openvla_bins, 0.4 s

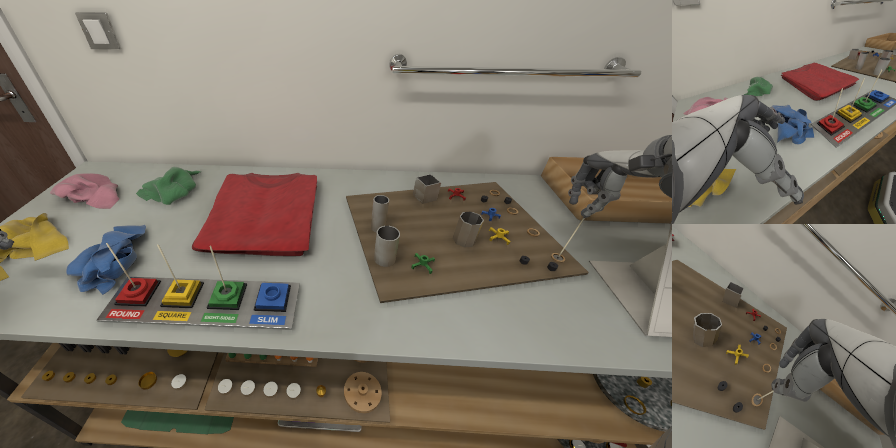R 493 -40 627, -1 73 68, -4 -68 73, 11, tips 15 31 135, 17 70 136, 7 47 80, -11 43 71. L -624 70 522, 48 76 45, -30 62 -73, 104, tips 9 10 133, 25 -112 135, 7 -113 135, -11 -113 131. Base. Head -15 40. Camera 537, 0 -77 -64

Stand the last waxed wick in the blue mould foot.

145 128 128 130 128 127 27 128 128 128 128 128 128 128 128 128 128 128 128 128 128 128 128 128 128 255 128 128 128 128 128 128 128 128 128 128 128 128 128 128 128 128 128
